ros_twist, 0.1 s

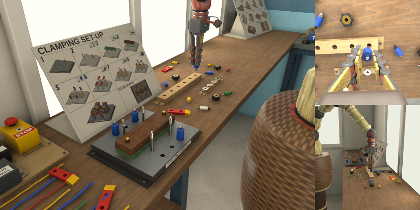R 588 -274 97, 1 0 -100, 11 -99 1, 20. Base. Camera 7 630 460, 59 -65 -49, -75 -67 -1

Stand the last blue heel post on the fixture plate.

twist: {linear: {x: -0.115, y: 0.189, z: 0.138}, angular: {x: 0.00, y: 0.00, z: 0.00}}
gripper: {position: 0.010}
cmd_vel: {linear: {x: 0.000, y: 0.000}, angular: {z: 0.00}}
